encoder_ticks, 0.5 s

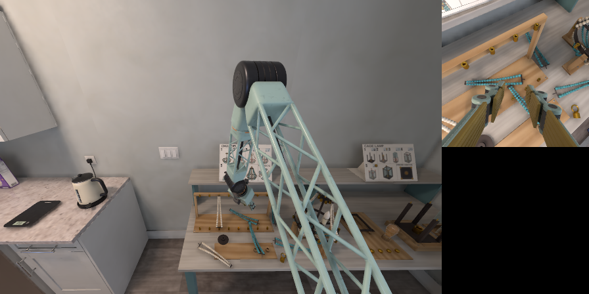R joints -12 46 121 -102 24 -27, 791 18 267, 36 -34 -87, -68 -73 0, 44. Torso joints 311. Base. Camera 72 209 1026, 91 -1 -42, -1 -100 0
1914,2574,3420,893,2326,1745,44,311,0,0,2048

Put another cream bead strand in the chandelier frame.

1834,2630,3417,511,2360,1893,44,311,0,0,2048
